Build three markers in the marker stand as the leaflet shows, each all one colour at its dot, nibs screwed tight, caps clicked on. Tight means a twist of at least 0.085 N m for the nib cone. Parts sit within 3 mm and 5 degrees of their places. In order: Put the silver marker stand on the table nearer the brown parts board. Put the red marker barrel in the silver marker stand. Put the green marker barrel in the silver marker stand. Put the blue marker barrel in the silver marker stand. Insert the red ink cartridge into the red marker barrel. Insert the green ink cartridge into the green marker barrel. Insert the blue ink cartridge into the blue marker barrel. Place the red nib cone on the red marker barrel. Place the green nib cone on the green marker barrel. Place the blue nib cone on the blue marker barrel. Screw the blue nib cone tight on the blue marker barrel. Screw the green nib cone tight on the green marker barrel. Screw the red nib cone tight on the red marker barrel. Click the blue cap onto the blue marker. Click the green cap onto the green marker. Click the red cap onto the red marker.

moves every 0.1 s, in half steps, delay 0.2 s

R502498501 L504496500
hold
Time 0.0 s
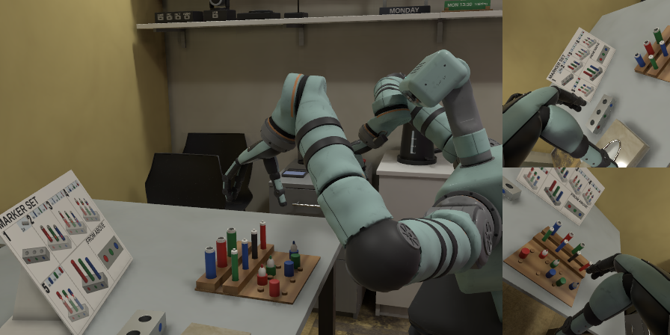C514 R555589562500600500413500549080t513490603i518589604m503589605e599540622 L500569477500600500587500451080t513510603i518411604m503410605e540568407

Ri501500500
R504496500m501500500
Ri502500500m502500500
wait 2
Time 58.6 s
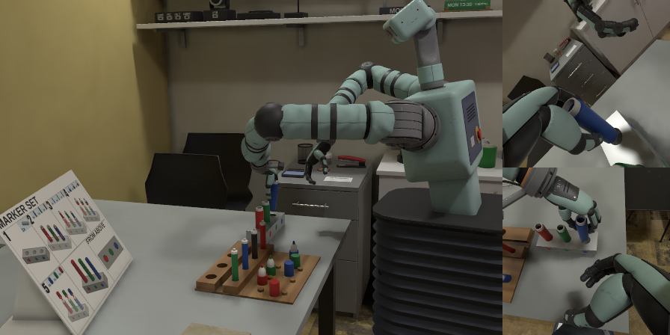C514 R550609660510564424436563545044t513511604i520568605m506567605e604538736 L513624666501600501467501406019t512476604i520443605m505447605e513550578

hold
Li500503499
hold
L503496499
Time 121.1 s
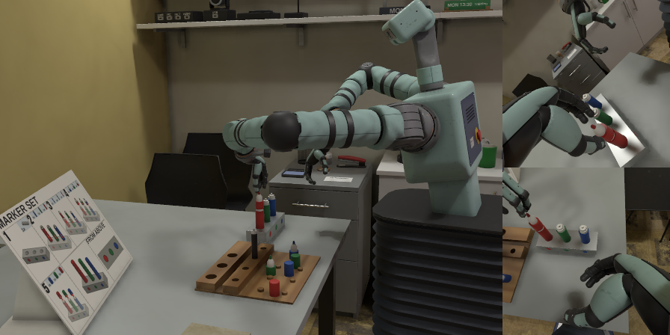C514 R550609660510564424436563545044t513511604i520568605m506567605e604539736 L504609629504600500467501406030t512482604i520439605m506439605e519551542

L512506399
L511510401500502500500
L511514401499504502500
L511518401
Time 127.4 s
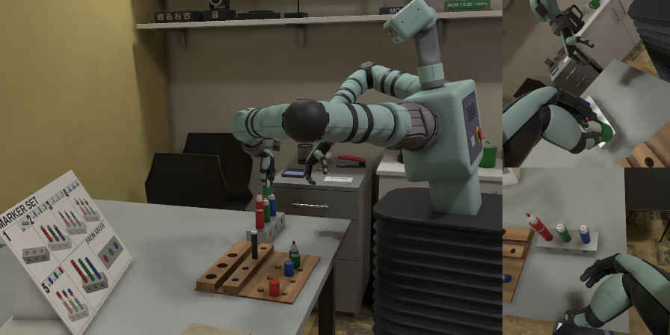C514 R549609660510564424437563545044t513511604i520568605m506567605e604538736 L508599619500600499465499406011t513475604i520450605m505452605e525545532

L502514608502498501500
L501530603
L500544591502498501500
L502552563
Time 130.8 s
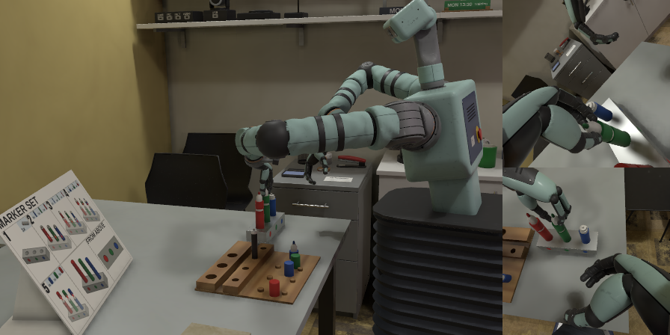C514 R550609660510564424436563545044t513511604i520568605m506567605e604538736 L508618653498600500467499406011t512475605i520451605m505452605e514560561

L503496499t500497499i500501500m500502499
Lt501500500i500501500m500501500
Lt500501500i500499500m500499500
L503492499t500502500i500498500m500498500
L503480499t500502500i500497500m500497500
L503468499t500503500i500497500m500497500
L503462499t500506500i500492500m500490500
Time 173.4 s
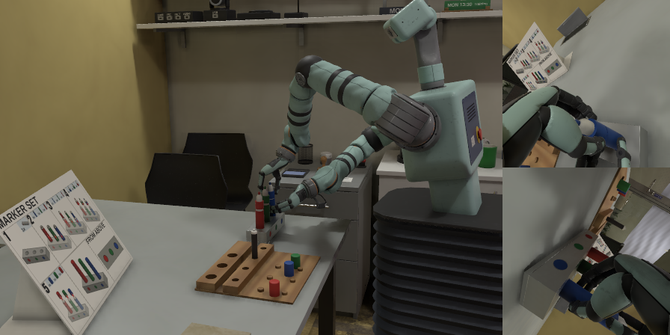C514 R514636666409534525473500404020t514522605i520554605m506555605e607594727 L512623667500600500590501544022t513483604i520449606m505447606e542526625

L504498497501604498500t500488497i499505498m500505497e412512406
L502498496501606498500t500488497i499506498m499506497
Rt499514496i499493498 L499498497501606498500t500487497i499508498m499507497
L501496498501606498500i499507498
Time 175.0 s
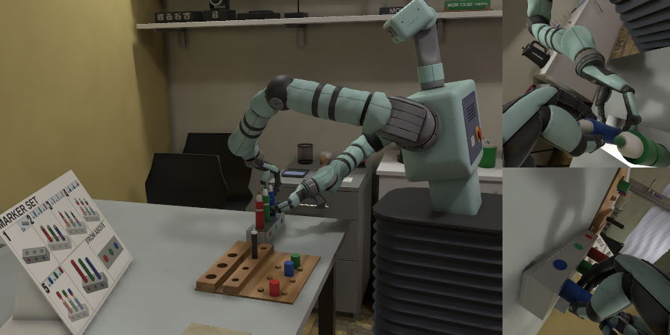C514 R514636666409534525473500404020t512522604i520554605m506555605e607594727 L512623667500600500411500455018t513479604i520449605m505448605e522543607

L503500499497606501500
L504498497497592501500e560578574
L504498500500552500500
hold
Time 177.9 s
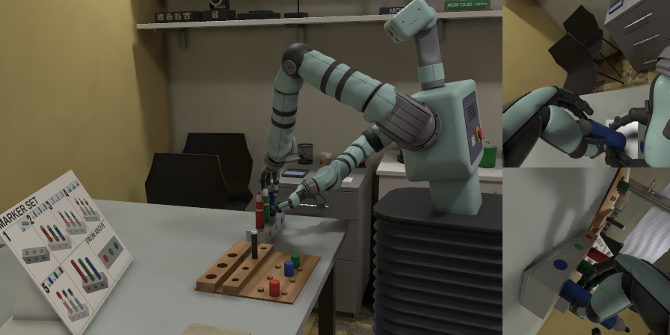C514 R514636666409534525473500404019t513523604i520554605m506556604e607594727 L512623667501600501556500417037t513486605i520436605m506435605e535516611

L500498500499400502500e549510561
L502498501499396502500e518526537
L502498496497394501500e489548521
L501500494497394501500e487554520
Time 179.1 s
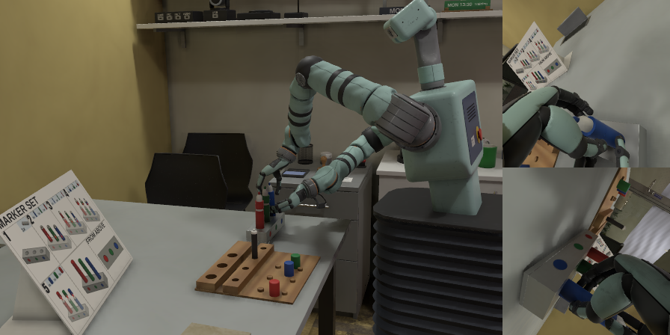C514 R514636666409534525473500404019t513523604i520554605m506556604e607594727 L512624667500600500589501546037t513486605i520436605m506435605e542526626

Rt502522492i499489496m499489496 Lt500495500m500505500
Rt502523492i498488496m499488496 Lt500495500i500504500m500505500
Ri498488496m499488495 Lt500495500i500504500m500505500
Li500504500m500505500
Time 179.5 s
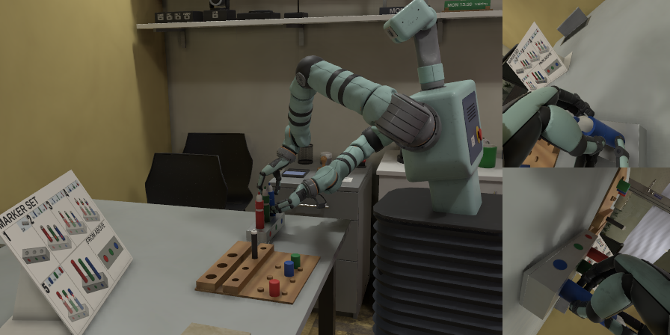C514 R514636666409534525473500404019t513523604i520554605m506555605e607594727 L512623667500600500589501546027t513481605i520440605m506441605e542526626

Lt500495500i500504500m500505500
Lt499500500i500504500m500501500
L501498498500510500500i500504500
L499498497500550500500t500493498i499502499m500504498
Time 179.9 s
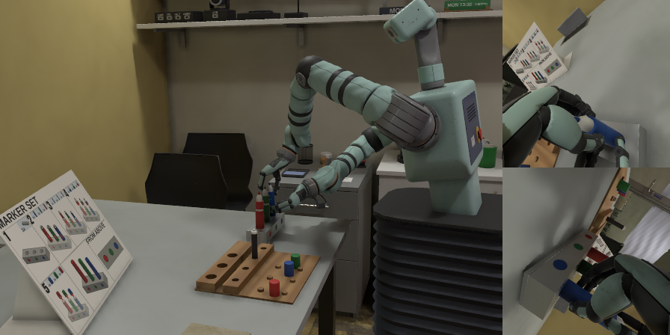C514 R514636666409534525473500404019t513523604i520554605m506555605e607594727 L512623667499600500589501546021t513478605i520444605m506444606e542526626

L499498497500588500500t501483495i499505498m499508497e448490442
L502498496501604498500t502475492i498508498m499511496e414510407
L501498498501606498500t502474490i498510497m499512495
L499498497501606498500
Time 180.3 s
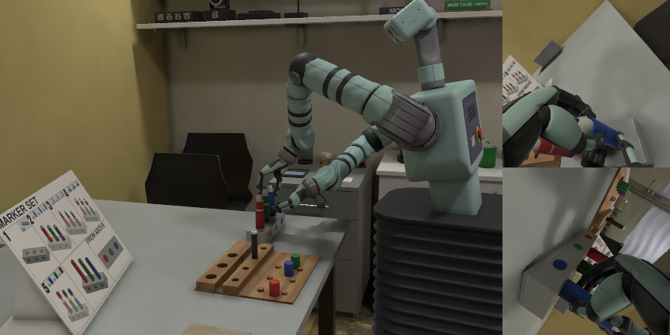C514 R514636666409534525474500404018t513523604i520554605m506555605e607594727 L512624667500600499600500491019t514477604i520445605m505445605e532525614

L501498498501606498500t501476491
L501498498503606499500i499511496
L499498497503608499500e485502456
L499498497501608498500
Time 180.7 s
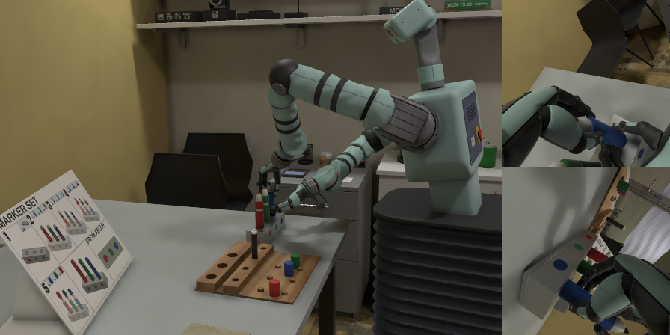C514 R514636666409534525473500404018t513523604i520554605m506555605e607594728 L512624667500600499562500421018t514476604i519446605m504445605e521528596

L500498500500606500500
L501496503503606499500e516500545
L502496501501606498500e501532528
L502496496498606499500e481564510
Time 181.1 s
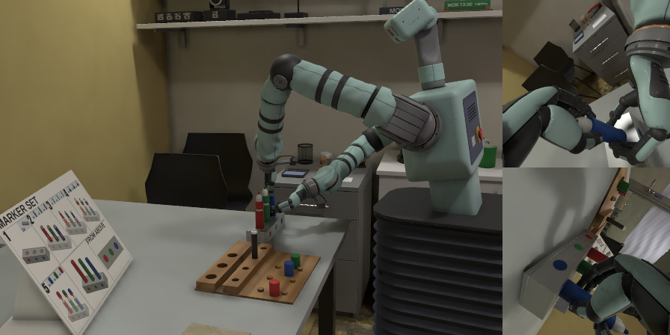C514 R515636666409534525473500404018t513523604i520553605m506554604e607594727 L512624668499600501484501401017t514476604i520446605m504446605e524525600

L502498496498606499500e479582509
L500496496499606502500e493582533
L502498496499606502500t498476491
L503498499498606499500e530582574
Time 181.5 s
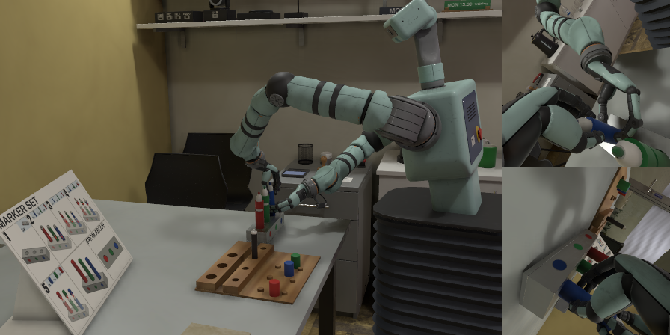C514 R514636666410534525473500404018t514523604i519553605m506554605e607594727 L512624667499600500417500444017t517476605i520446605m504447605e521539604

L503498499498606499500t494476491m501509496
L504498497497606501500e560584585
Rt500516494i499492497m499490496 L507498499497596501500t492476490
Rt500510497i500498499m499494498 L510498499498556499500
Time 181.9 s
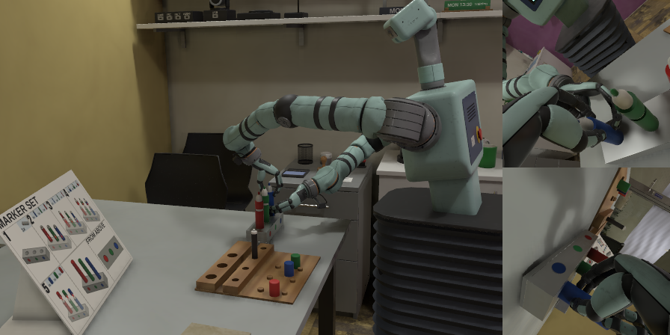C514 R515636666410534525473500404010t514528603i519549604m506553605e607594728 L511624667499600500403499522017t517476605i520447604m505447605e530555620

Rt499503499i500501500m499497499
Rt498499501i501504502m500499500 Li499508497
hold
Rm501500500 Lt496482495i499505499m500507498
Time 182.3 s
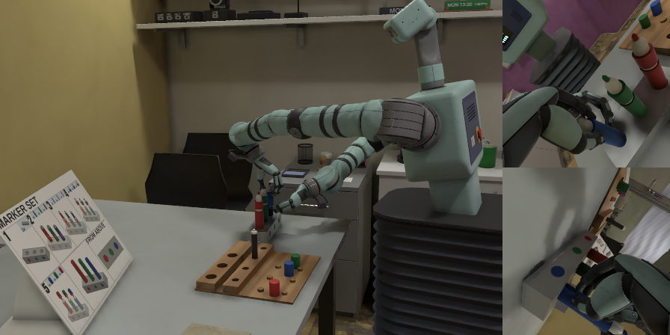C514 R515636666410534525473500404009t515529602i519549604m505552604e608594728 L512624667500600500411500545017t514477605i520448604m505447605e536561626

Rt498496500i500505500m500504500 L507496495t500495499i499501500m500503499
R496496498t498489501i500512501m500511501 L509494496t502501500i500499500m500501499
Rt498485501i500516501m500514501 Lt502501500i500499500m500500499e499508497
R499496497t498485501m500512501 L505496496500490500500t501501500i500498500m500498500
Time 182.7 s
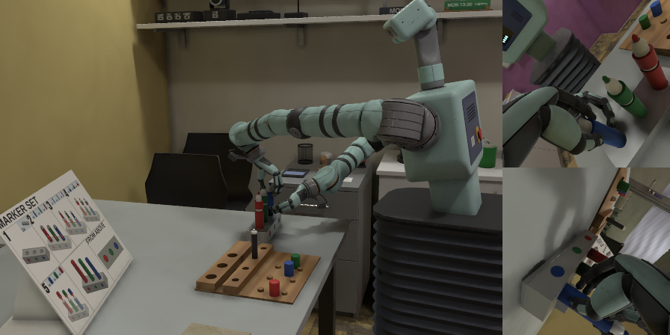C514 R515636666409534525473500404018t515524604i520555605m506556605e607594728 L512624667500600499411500545020t513479605i520447605m505446605e536561626

Ri500507500 L502498492500450500500t500502500i500497500m500498500
Rt500496500 L502498492502412501500t500506499i500493500m500494500
L503494495502396501500t499508499i500491500m500492500
L502492496503392499500t499505500
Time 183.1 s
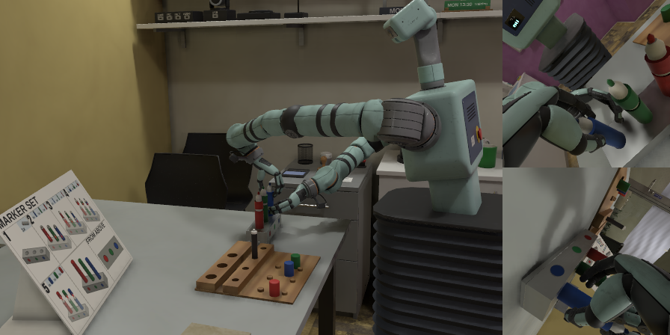C514 R514636666409534525473500404044t513510605i520567606m506568606e607594727 L512624667499600499401499511026t514482605i520443605m505443605e526556615

Rt500501500 L501494498503392499500
L501496498503392499500m500498500
L500496500503390499500i500499501
L500494500503402499500
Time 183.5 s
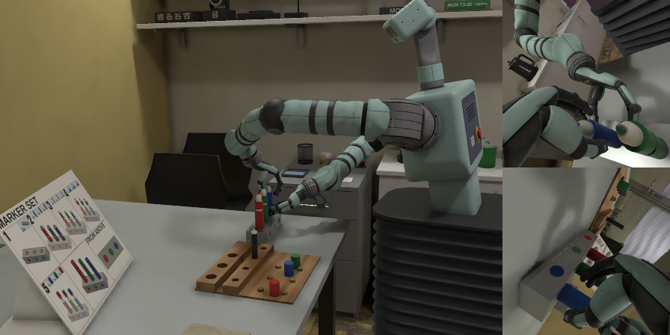C514 R514636666409534525473500404044t513511604i520568606m506568606e607594727 L511624667499600499424498435038t513487605i520436605m505436605e516550592

L504494497504442497500
L504496497
hold
hold
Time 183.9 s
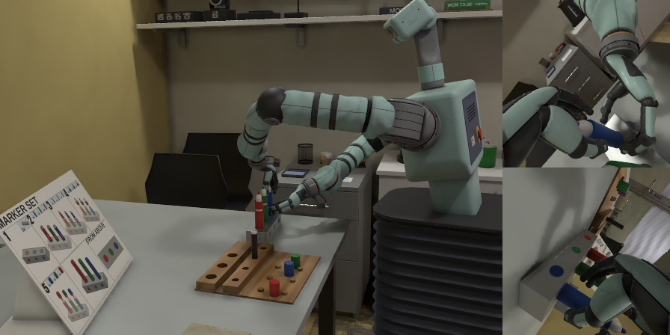C514 R514636666409534525473500404044t513511604i520568606m506568606e607594727 L512623667500600500462500408038t513487605i520435606m505436605e515543585

R489496503 L498498499
R478496506 L496498498
R485496503 L498498499
hold
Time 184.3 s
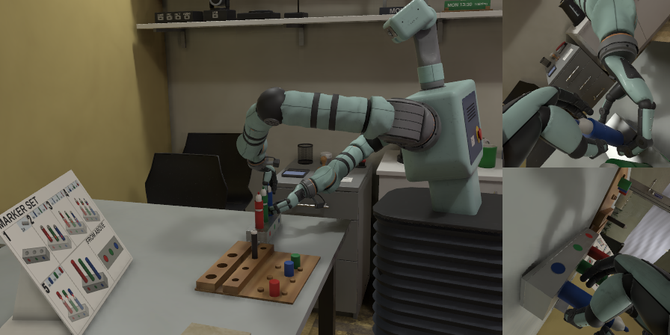C514 R512636666409534525473500404044t513511604i520568606m506568606e607594727 L511624667500600500462500408038t513487605i520435606m505436605e515543585

hold
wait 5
Rt500505500i500495500m500494500 Lt499494500i500506500m500504501
hold
Rt500505500i500495500 Li500506500m500505500
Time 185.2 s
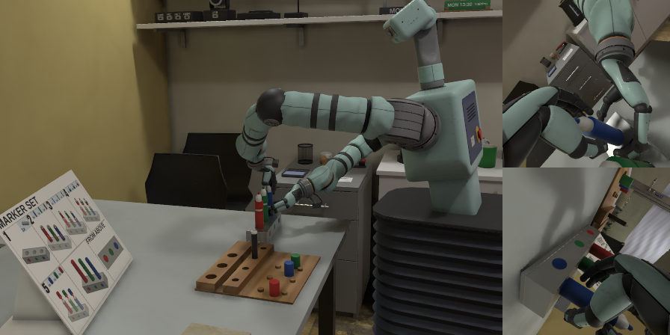C514 R511636667409534525473500404044t513511604i520567606m506568606e606594726 L511624667500600500462500408038t513487605i520436606m505436605e515544585

Rt500504500i500494500m500494500 Lt500495500i500507500m500506500
Rt500504500i500494500m500494500 Lt500495500i500506500m500506500
Rt500504500i500494500m500494500 Lt500495500i500507500m500506500
Rt500504500i500494500m500494500 Lt500499500i500502500m500506500
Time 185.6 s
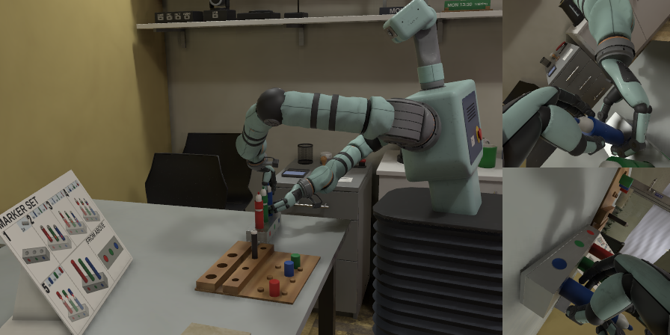C514 R511636667409534525473500404031t513517605i520561606m506560606e606594726 L511624667500600500462500408025t513480605i520444606m505442606e515544585

Rt500504500i500494500m500494500 Lt500498499i499503499m500502499
Rt500505500i500498500m500494500 L503498499t501488497i499506498m500505498
R502498501t500504499i500496499m500497499 Lt502478493i498511496m500508496
Rt501513496i499492497m499494496 Lt503473491i498513496m499511495
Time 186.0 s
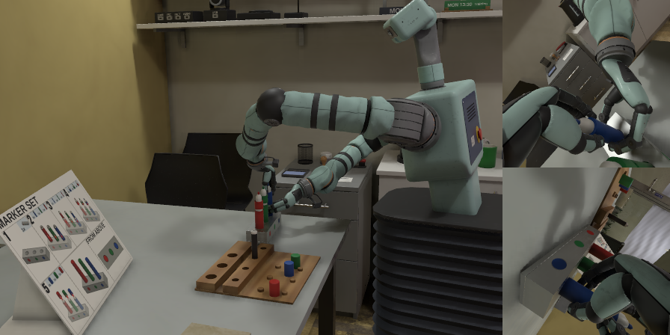C514 R511635667409534525473500404022t513520605i520555606m506554606e606594726 L511624667500600500462500408021t512480605i520446606m505445606e515544585

Rt502522493i498488496m499490495 Lt503475491
Rt502524491i498487495m499488494 L503496499499522502500i498514495m499512495
Rt502524492i498487496 L501496498499566502500m500512495
L501498498500596500500
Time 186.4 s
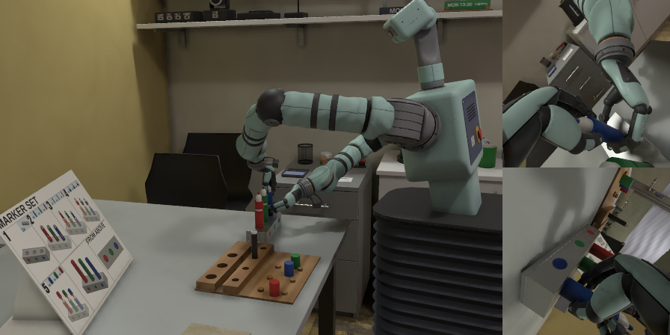C514 R511636667409534525473500404019t513522604i520554605m505553605e606594726 L511624667500600500459500409018t513476604i521446606m504446605e514545585

Ri498486495 L502498501500602500500
Rm500488494 L504496502500580500500t497477491i496514495
L504496500500538500500
Lt493477491m501508496
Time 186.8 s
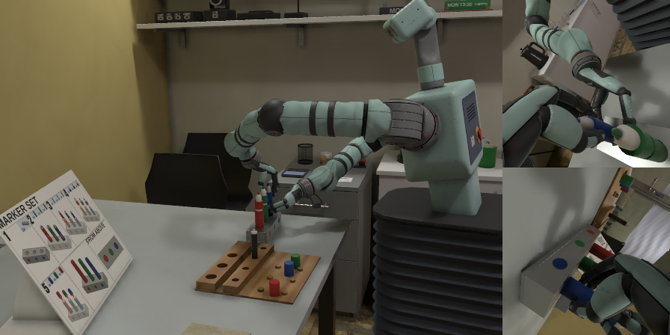C514 R511636667410534525473500404018t513523604i520555606m505554606e606594726 L510624667500600500411500454016t519476604i522446606m504448605e518553599

hold
Lt492477491i498516494m501509496
R506496497t501511497i499493498m500494498 L503496499t496488497i499509498m500505498
Rt500500499i500501500m499500500 L503494499t501500500i499500500m500501500
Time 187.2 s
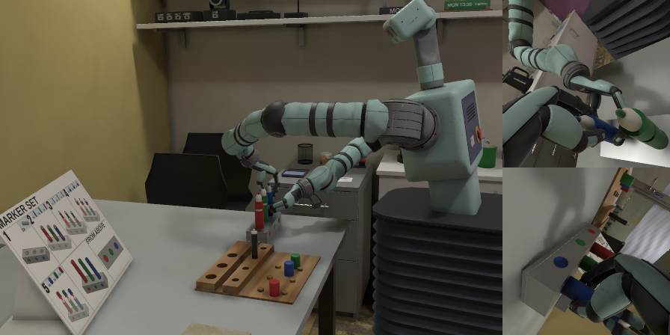C514 R510636667409534525473500404017t513524604i520554605m506553605e606594726 L511624667500600501407500463017t519476604i520445606m505447605e518554600

R509496496t500499500m500501500 Lt501501500i499499500m499500500
Rt500499500i500502500m500502500 Lt501501500i499499500m500499500
R516492495500498500500t500499500i500502500m500502499 L504488497500498500500t500502500i500499500m500498500
R533488493500494500500t500498500i500502500m500502499 L504472497500488500500t500503500i499498500m500497500
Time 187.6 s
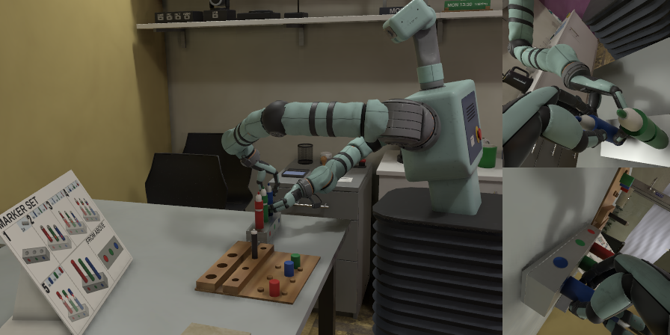C514 R511636667409534525473500404021t513522604i520557606m505555606e606594727 L510624667500600500407500463020t520477604i521443606m504447605e518553601

R545486488500492500500t500492500i500508500m500509499e515486519 L503456499500480500500t497509500i499492499m500491500
R548484483500492500500t500489500i500510499m500513499 L504444497500474500500t495508500m501491500
R532486467500492500500t500492500m500510500 L502442496500472500500t495506500i500495499
R505494448i500504500 L501446498500476500500t496502500m501496500
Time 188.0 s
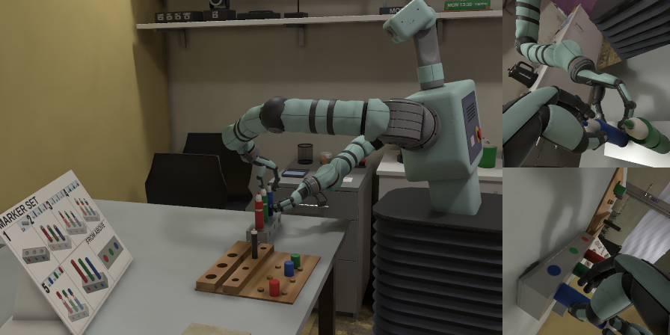C514 R518633665408534521477500403031t513517604i520561606m505561605e609591730 L511617667500600500412500453030t518482605i520438606m504441605e517547595

R489496441 L501462498500464500500
R484496446 L501482498500440500500t498500500
R490496460 L501494498501426498500
R499496481 L504496497501422498500
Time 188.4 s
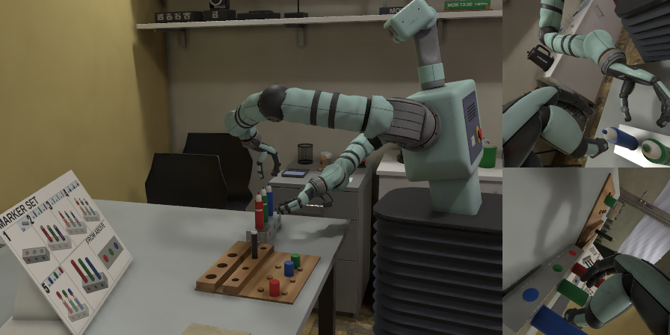C514 R519633654408534519480500402044t513511604i520568605m505568605e603593724 L511608667499600500428499430038t514486605i520435605m505435605e515540587

L505496498500422500500
Re498500499 L506498501500422500500e529416518
L500496491502432501500
L491494470502454501500
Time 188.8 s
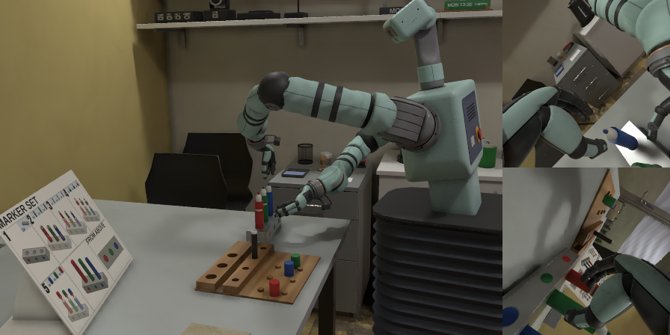C514 R518633650408534519480500402044t513511604i520567606m505568605e602594723 L511608667500600499480499402038t513486605i520435605m505435605e519526583

L486496454500468500500
L486498447500472500500
L487496452500474500500
L491496463497480501500
